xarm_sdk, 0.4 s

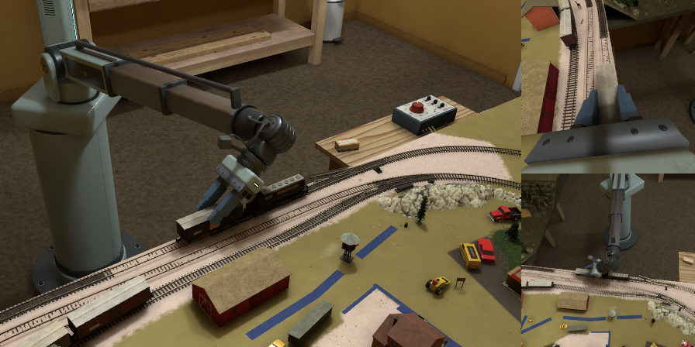R 707 -771 1055, -54 -56 -63, -71 70 0, 34. Camera 929 -1699 1821, -10 81 -57, 99 16 4
arm.set_servo_cartesian([706.5, -771.0, 1055.1, -179.7, -51.0, -134.7])
arm.set_gripper_position(311)

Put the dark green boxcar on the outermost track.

arm.set_servo_cartesian([702.2, -766.9, 1052.4, -171.0, -50.5, -141.8])
arm.set_gripper_position(258)
